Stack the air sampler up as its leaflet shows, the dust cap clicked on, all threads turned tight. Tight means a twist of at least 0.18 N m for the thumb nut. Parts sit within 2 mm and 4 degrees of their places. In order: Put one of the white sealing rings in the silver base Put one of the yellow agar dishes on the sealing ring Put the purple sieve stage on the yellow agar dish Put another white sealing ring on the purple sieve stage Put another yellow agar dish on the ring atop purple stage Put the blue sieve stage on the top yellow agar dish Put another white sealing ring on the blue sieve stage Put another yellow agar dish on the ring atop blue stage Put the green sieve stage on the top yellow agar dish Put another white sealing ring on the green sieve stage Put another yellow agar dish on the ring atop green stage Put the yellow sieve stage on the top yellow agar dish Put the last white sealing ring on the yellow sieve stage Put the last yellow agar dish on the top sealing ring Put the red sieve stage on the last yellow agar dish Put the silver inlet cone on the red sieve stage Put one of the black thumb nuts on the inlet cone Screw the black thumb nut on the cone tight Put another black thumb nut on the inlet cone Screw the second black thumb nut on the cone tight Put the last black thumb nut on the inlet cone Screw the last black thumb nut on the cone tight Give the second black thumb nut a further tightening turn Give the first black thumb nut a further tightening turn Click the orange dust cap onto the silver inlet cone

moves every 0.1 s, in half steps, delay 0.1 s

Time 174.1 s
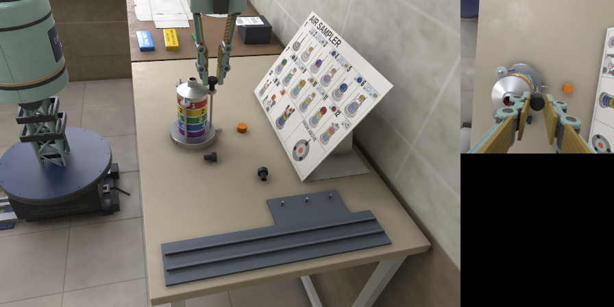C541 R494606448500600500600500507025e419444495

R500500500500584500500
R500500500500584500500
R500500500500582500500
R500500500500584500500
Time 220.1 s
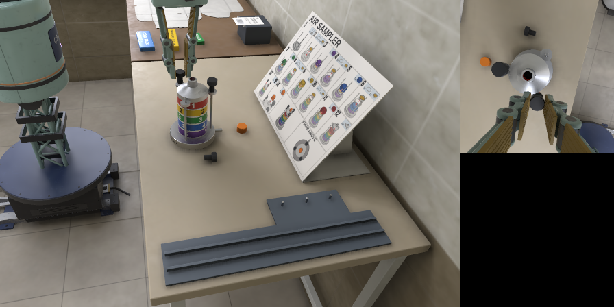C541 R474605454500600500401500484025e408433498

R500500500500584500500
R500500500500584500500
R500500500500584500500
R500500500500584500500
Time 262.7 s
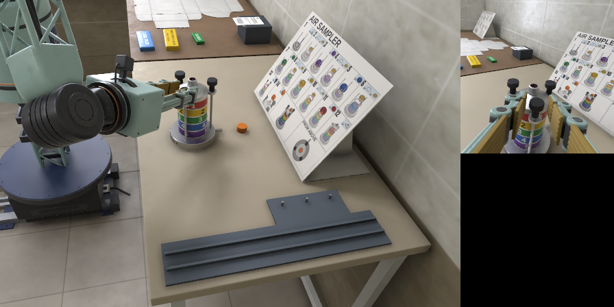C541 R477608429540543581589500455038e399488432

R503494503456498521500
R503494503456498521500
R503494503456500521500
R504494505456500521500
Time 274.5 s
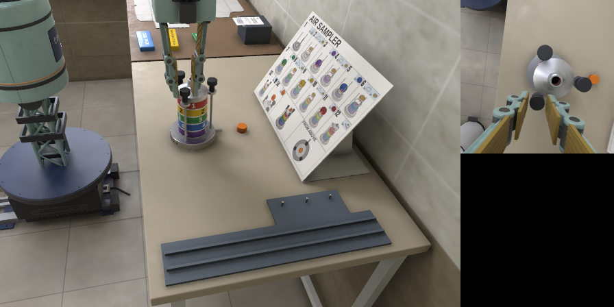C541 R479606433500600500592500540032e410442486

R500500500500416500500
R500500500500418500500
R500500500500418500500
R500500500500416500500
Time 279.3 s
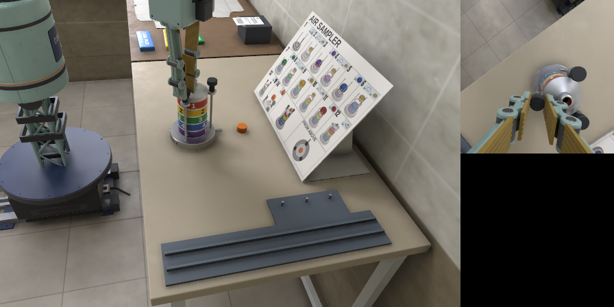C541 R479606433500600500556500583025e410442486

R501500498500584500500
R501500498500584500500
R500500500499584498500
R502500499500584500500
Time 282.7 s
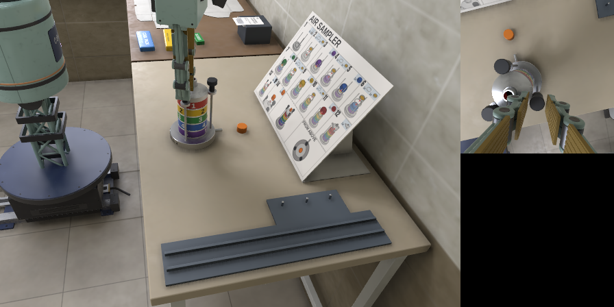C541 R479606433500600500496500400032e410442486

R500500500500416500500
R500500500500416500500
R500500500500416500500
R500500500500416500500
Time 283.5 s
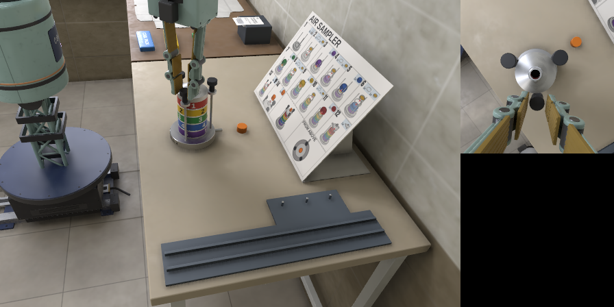C541 R479606433500600500595500468032e411442486

R500500500500416500500
R500500500500416500500
R500500500500416500500
R500500500500416500500
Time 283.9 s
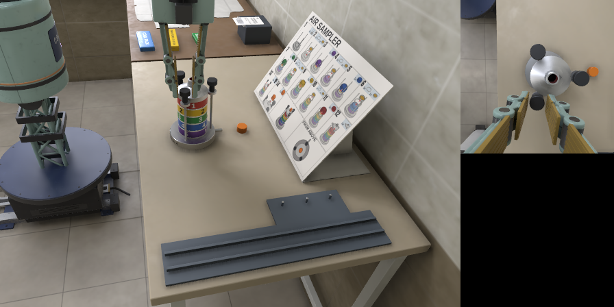C541 R479606433500600500596500528032e411442486

R500500500500418500500
R500500500500418500500
R500500500500416500500
R500500500500416500500
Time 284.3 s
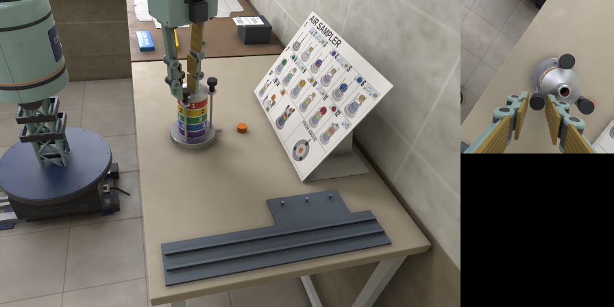C541 R479606433500600500564500577032e411442486

R500500500500416500500
R500500500500416500500
R500500500500416500500
R500500500500418500500
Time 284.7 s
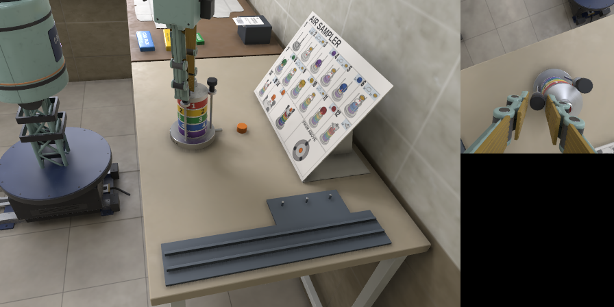C541 R479606433500600500508500600032e411442486

R500500500500418500500
R500500500500416500500
R500500500500416500500
R500500500500416500500
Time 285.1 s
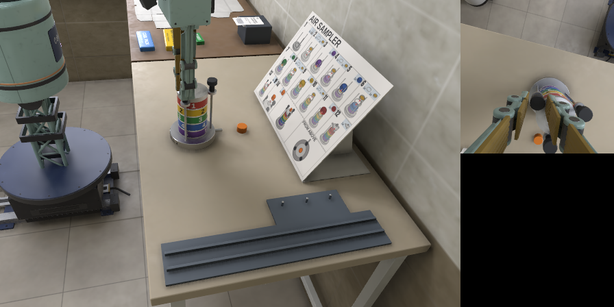C541 R479606433500600500457500590032e411442486

R500500500500416500500
R500500500500416500500
R500500500500416500500
R500500500500416500500
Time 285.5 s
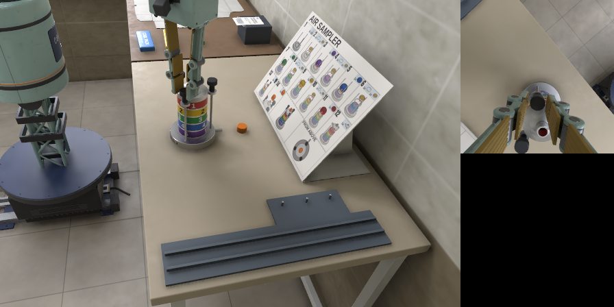C541 R479606433500600500410500543032e411442486

R500500500500416500500
R500500500500416500500
R500500500500416500500
R500500500500418500500
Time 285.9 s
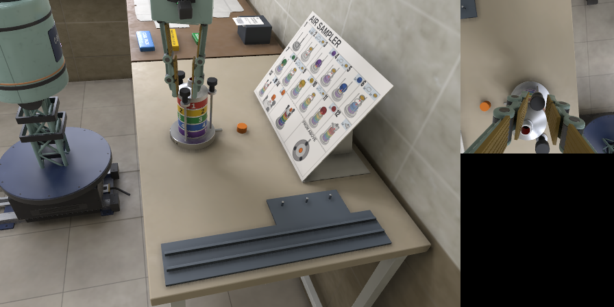C541 R479606433500600500401500484032e411442486

R500500500500418500500
R500500500500426500489
R500500500500456500500
hold
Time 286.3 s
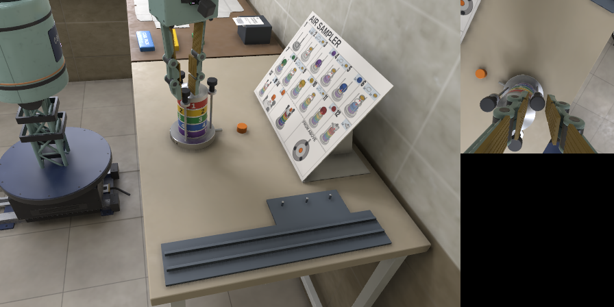C541 R479606433500600500424500435032e411442487

hold
R500500500
hold
R500500500500510500500
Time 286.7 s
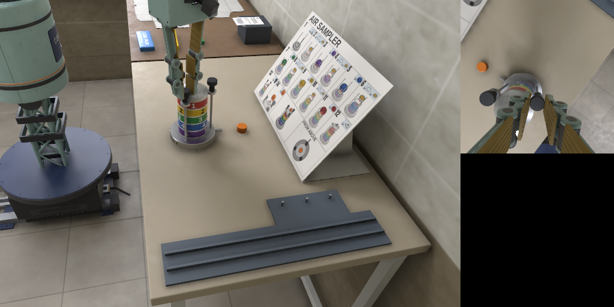C541 R479606433500600500425500434025e411442487

R500500500500540500500
R500500500500568500500
R500500500500582500500
R500500500500584500500
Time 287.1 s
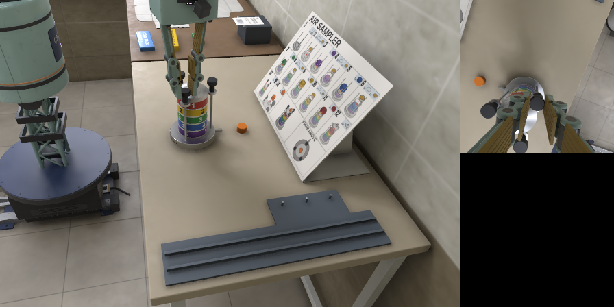C541 R479606433500600500405500469025e411442487

R500500500500584500500
R500500500500584500500
R500500500499584498500
R500500500499584498500
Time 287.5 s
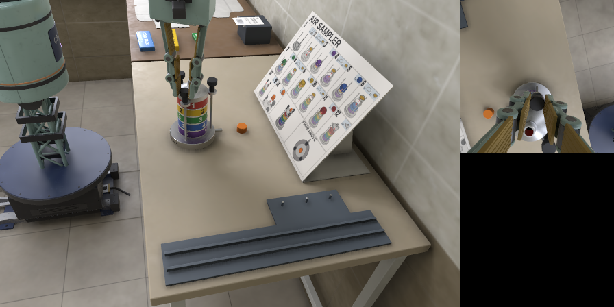C541 R479606433500600500402500521025e411442486

R500500500500584500500
R500500500500584500500
R500500500500582500500
R500500500500582500500
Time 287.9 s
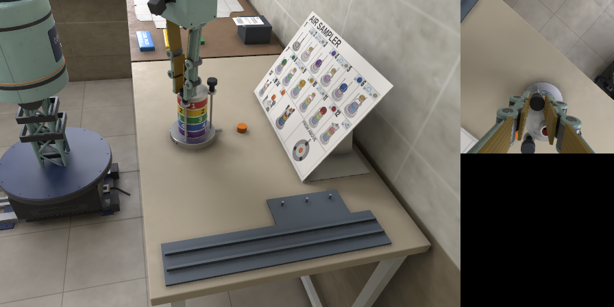C541 R479606433500600500437500578025e411442486

R502500499500584500500
R502500499500584500500
R502500499499584498500
R502500499499584498500
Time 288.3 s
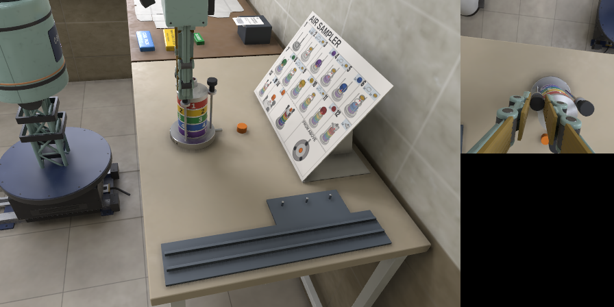C541 R479606433500600500492500600025e411442486

R502500499500584500500
R502500499500584500500
R502500499500584500500
R502500499499584498500
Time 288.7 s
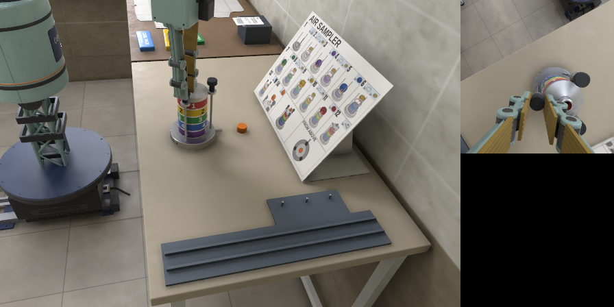C541 R479606433499600500551500586025e411442486

R502500499499584498500
R502500499499584498500
R502500499500584500500
R501500498500584500500
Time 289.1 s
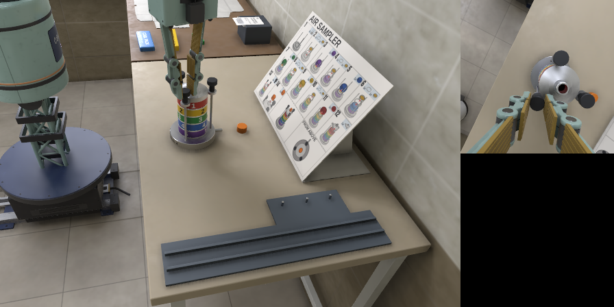C541 R479606433500600500587500549025e411442486

R501500498500582500500
R499500498500584500500
R500500500500584500500
R500500500500584500500
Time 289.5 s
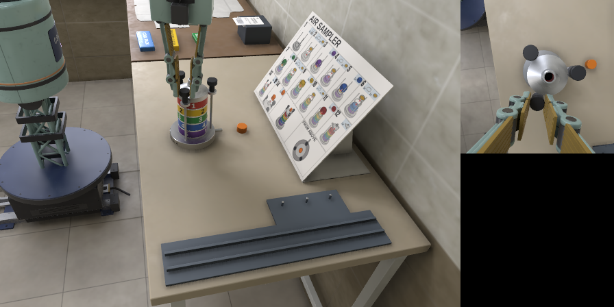C541 R479606433500600500599500483025e411442486

R500500500500584500500
R499500498500584500500
R499500498500582500500
R499500498500582500500
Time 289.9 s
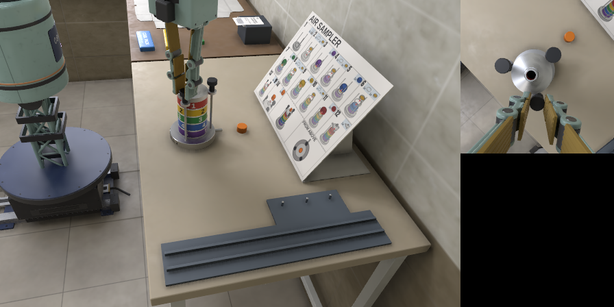C541 R479606433500600500572500430025e410442486

R500500500498584501500
R500500500498584501500
R500500500500584500500
R499500498500584500500
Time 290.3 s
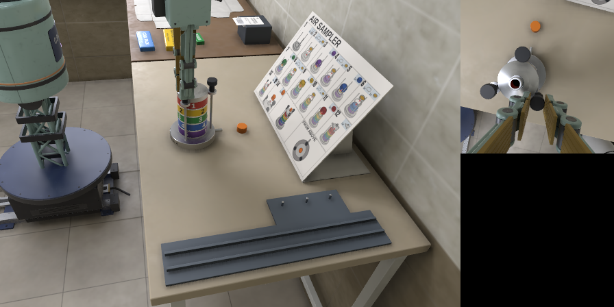C541 R479606433500600500527500404025e411442486

R499500498500584500500
R500500500500584500500
R500500500499578498500
R500500500500550500500
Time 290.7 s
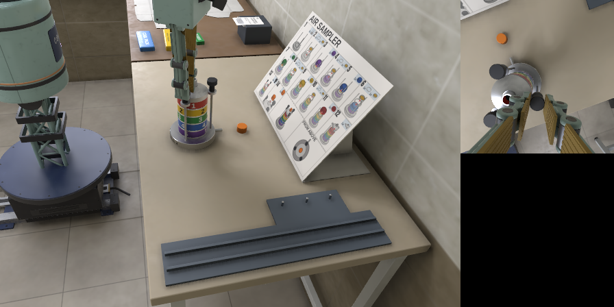C541 R479606433500600500462500408025e411442486

R500500500500520500500
hold
hold
R500500500500500500510
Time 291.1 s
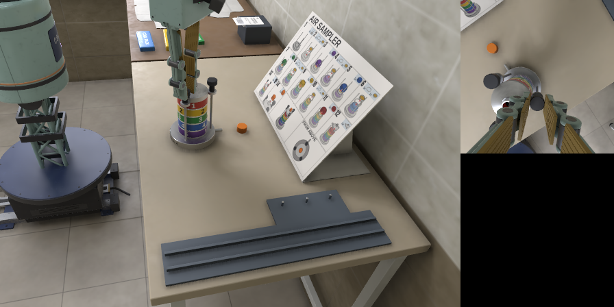C541 R479606433500600500453500411025e411442486

R500500500500500500507
hold
hold
R500500500500494500500
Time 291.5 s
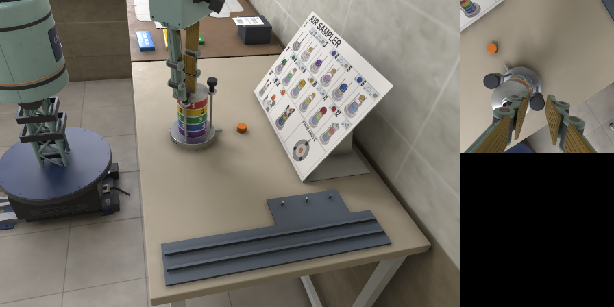C541 R479606433500600500453500412032e411442486

R500500500500466500500
R500500500500436500500
R500500500500418500500
R500500500500416500500
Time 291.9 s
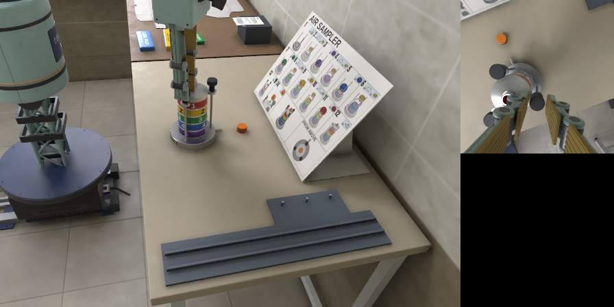C541 R479606433500600500482500402032e411442486

R500500500500416500500
R500500500500416500500
R500500500500416500500
R500500500500416500500
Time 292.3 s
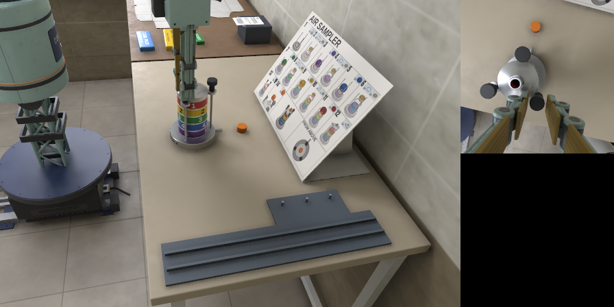C541 R479606433500600500542500409032e411442486

R500500500500416500500
R500500500500416500500
R500500500500418500500
R500500500500418500500
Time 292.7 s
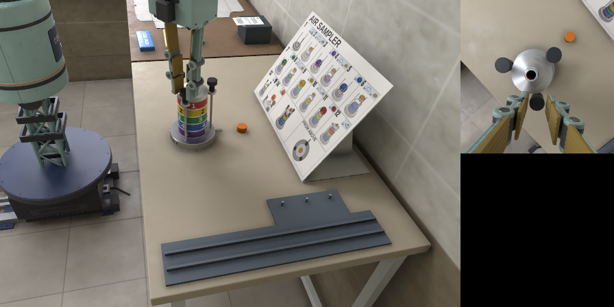C541 R479606433500600500589500455032e410442486

R500500500500416500500
R500500500500416500500
R500500500500416500500
R500500500500416500500
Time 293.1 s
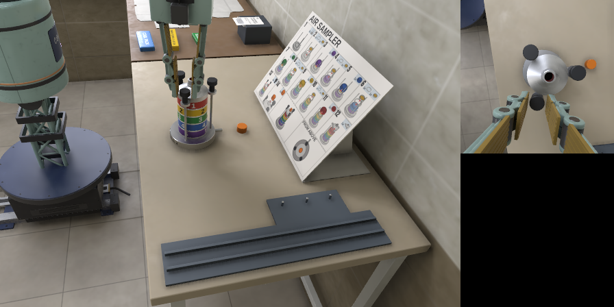C541 R479606433500600500599500514032e410442486

R500500500500416500500
R500500500500416500500
R500500500500416500500
R500500500500416500500
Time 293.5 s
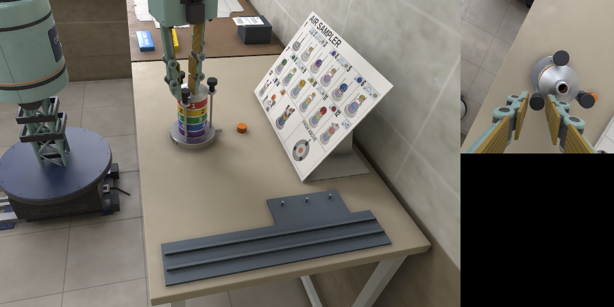C541 R479606433500600500573500568032e410442486

R500500500500418500500
R500500500500418500500
R500500500500416500500
R500500500500416500500
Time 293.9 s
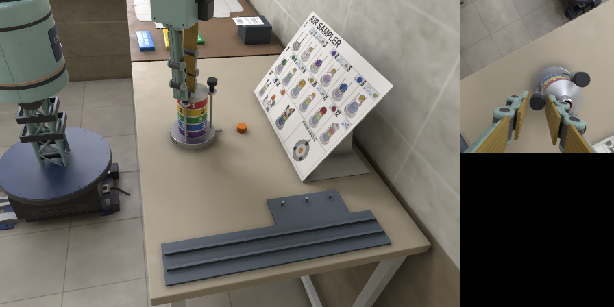C541 R479606433500600500530500596032e411442486

R500500500500416500500
R500500500500416500500
R500500500500416500500
R500500500500418500500
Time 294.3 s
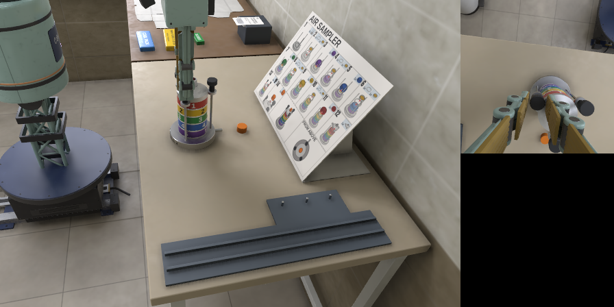C541 R479606433500600500470500595032e411442486

R500500500500418500500
R500500500500416500500
R500500500499416498500
R500500500499416498500
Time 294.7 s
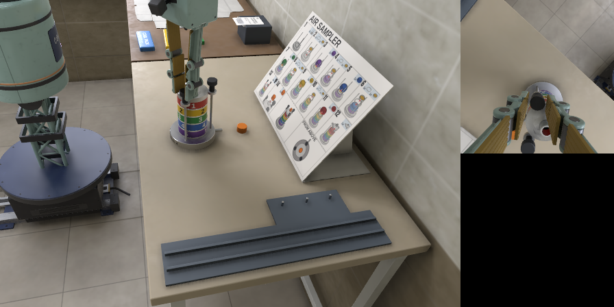C541 R479606433500600500417500555032e411442486

R498500501500416500500
R500500500500416500500
R500500500500418500500
R499500498500418500500
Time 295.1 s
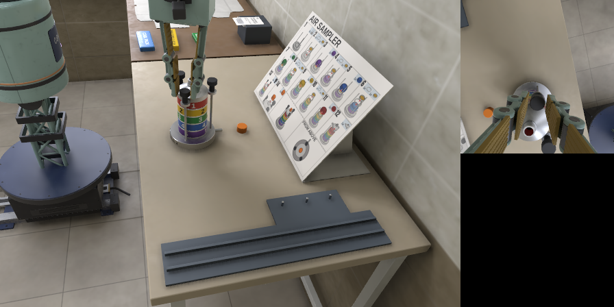C541 R479606433500600500400500505032e410442486

R500500500500416500500
R500500500500416500500
R500500500500418500489
R500500500500444500500
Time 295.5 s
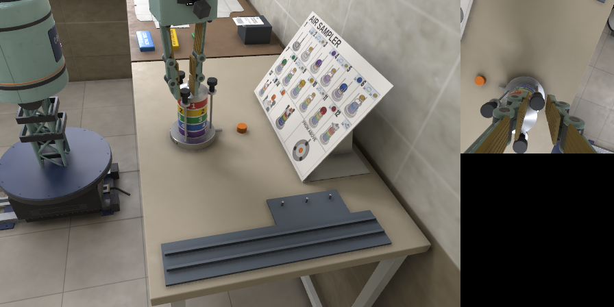C541 R479606433500600500419500442032e411442486

R500502500500476500500
R500500500
R500500500500502500500
R500500500500528500500
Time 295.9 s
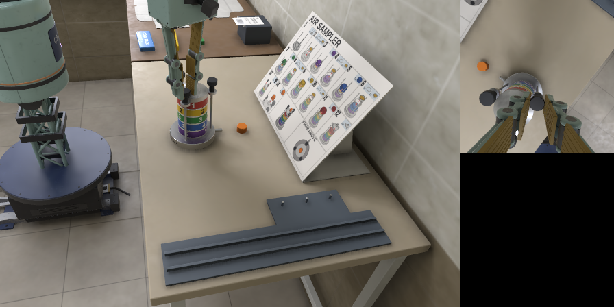C541 R479606433500600500425500434025e411442486

R500500500500560500496
R500500500500580500500
R500500500500584500500
R500500500500584500500
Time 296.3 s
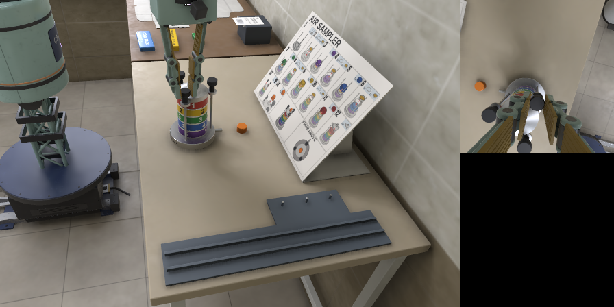C541 R479606433500600500403500478025e411442486

R500500500500584500500
R500500500500584500500
R500500500500584500500
R500500500500584500500
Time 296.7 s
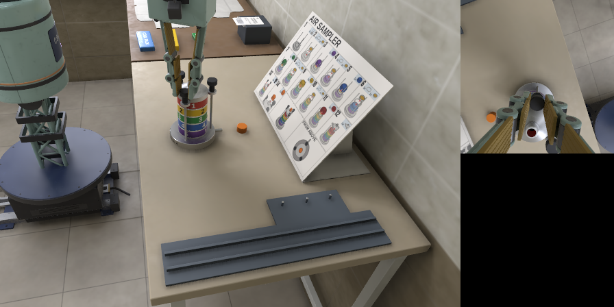C541 R479606433500600500407500537025e410442486

R500500500500584500500
R500500500500584500500
R500500500500584500500
R502500499500584500500
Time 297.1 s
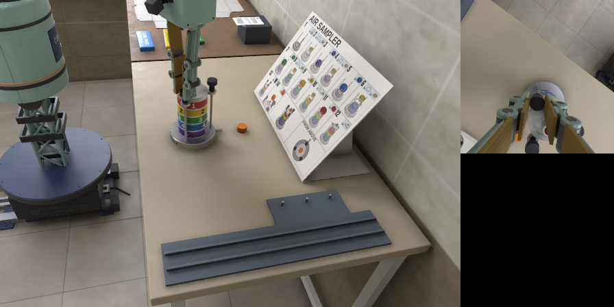C541 R479606433500600500438500579025e410442486

R502500499500584500500
R502500499500584500500
R502500499500584500500
R502500499500582500500
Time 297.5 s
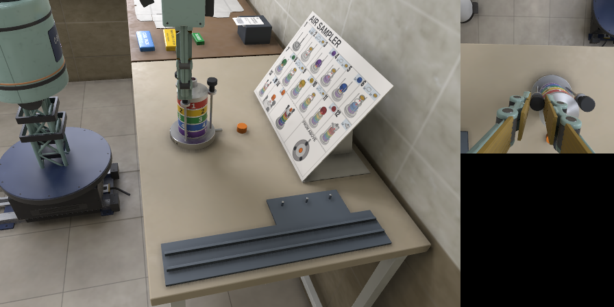C541 R479606433500600500502500600025e411442486

R502500499500582500500
R502500499499584498500
R502500499499584498500
R502500499500584500500
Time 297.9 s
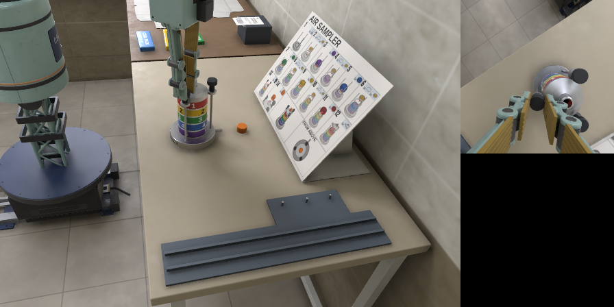C541 R479606433500600500552500586025e411442486

R502500499500584500500
R502500499500584500500
R499500498499584498500
R501500498500584500500
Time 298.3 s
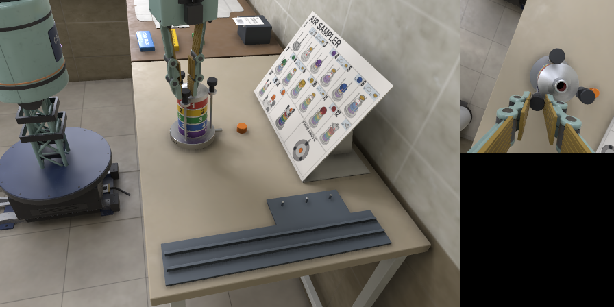C541 R479606433500600500594500534025e411442486

R501500498500584500500
R502500499500584500500
R500500500499584498500
R500500500500584500500
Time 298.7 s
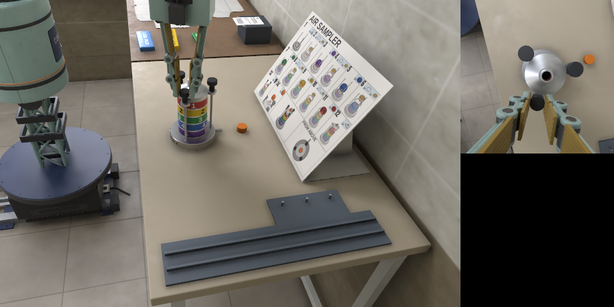C541 R479606433500600500598500482025e411442486

R499500498500584500500
R499500498500584500500
R499500498500584500500
R500500500500584500500
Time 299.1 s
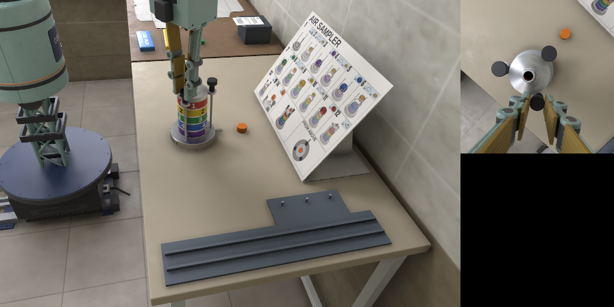C541 R479606433500600500565500424025e411442486

R500500500500584500500
R500500500500584500500
R500500500500584500500
R500500500500584500500
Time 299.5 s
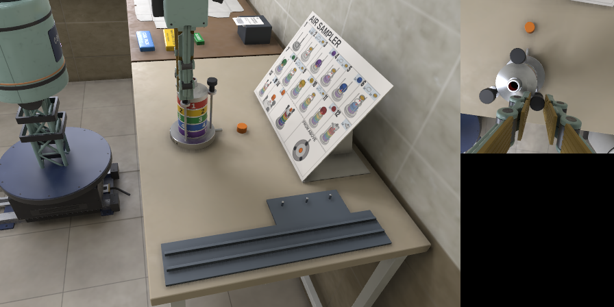C541 R479606433500600500510500401025e411442486

R500500500500584500500
R500500500500582500500
R500500500500562500500
R500500500500530500500
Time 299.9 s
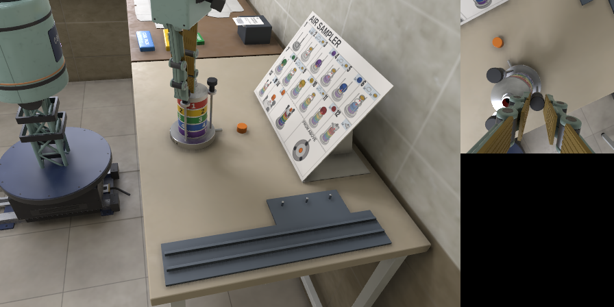C541 R479606433500600500457500410025e410442486

hold
hold
R500500500500500500510
R500500500500500500507
hold
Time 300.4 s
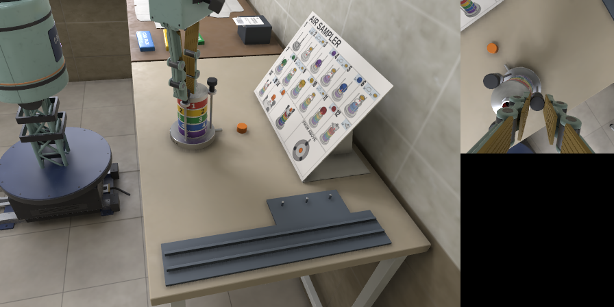C541 R479606433500600500454500411026e410442486

hold
R500500500500492500500
R500500500500462500500
R500500500500432500500
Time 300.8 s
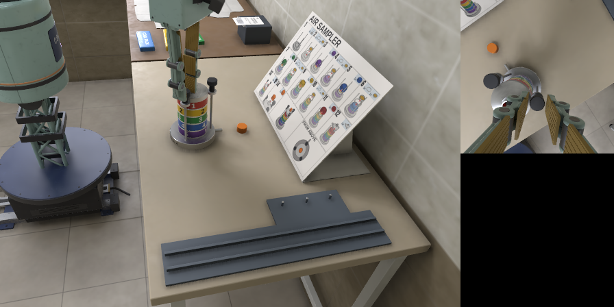C541 R479606433500600500458500409032e410442486

R500500500500416500500
R500500500500414500500
R500500500500414500500
R500500500500416500500
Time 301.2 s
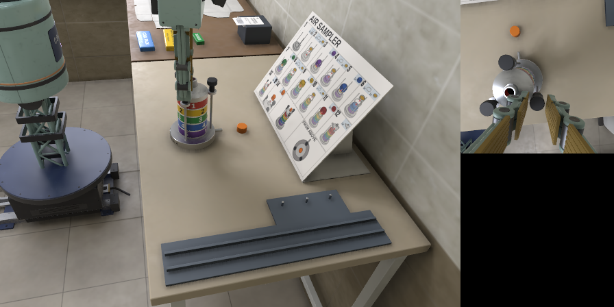C541 R479606433500600500515500401032e411442486

R500500500500416500500
R500500500500414500500
R500500500500414500500
R500500500500414500500
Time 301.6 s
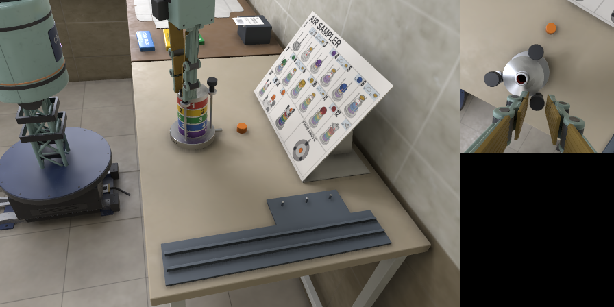C541 R479606433500600500570500428032e411442486

R500500500500416500500
R500500500500416500500
R500500500500414500500
R500500500500414500500
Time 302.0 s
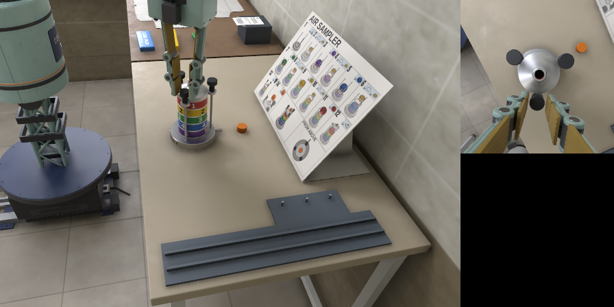C541 R479606433500600500598500481032e411442486

R500500500500414500500
R500500500500416500500
R500500500500416500500
R500500500500414500500
